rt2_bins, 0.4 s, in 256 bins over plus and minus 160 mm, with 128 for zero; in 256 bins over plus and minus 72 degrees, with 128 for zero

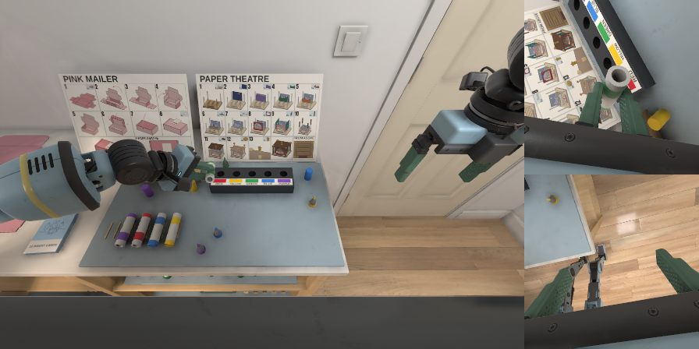R 390 -313 1097, 1 0 -100, 0 -100 0, 110. L 537 156 931, 48 -52 -71, -39 60 -70, 23. Base. Head 0 50. Camera 139 0 1396, 64 0 -77, 0 -100 0

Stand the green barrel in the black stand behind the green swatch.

0 128 128 128 128 128 128 0 160 63 129 106 143 132 255 128 128 128 128 128
